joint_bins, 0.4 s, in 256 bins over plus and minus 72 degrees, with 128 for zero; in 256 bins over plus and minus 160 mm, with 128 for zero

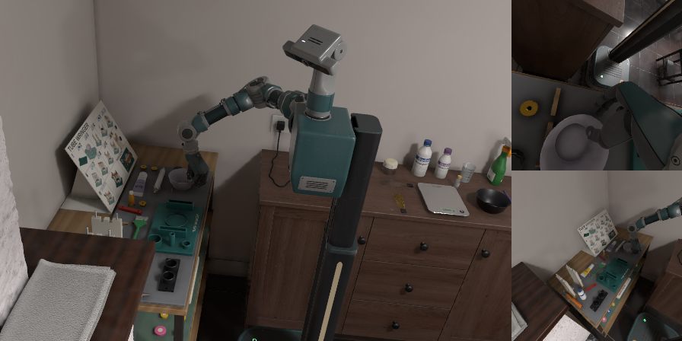R joints 65 64 -96 81 95 -74 -142, 447 -391 60, 31 -13 -94, -87 36 -34, 24, tips 15 28 124, 23 66 125, 6 66 125, -10 40 66, -21 39 60. Torso joints 774. Base. Camera 231 1333 1194, -1 -85 -52, -99 -5 10

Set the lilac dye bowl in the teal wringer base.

127 127 128 126 128 129 127 63 128 128 128 128 128 128 128 128 128 128 128 128 128 128 128 128 128 128 128
